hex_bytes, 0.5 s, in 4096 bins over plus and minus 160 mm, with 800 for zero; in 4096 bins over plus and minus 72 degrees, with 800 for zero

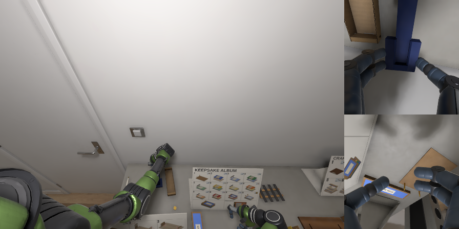R 343 935 145, -24 97 -9, 57 7 -82, 36, tips 0 -27 130, 12 26 130, -12 26 131. L -110 953 484, -3 99 13, -99 -1 -14, 46, tips 0 31 145, 12 -32 147, -12 -32 147. Base. Camera 1043, 0 67 74, 100 0 0

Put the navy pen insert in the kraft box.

800800800800800800B6E8008008008008008008008008007F87E87FF8058007FAC05800800800800800800800800800800800800
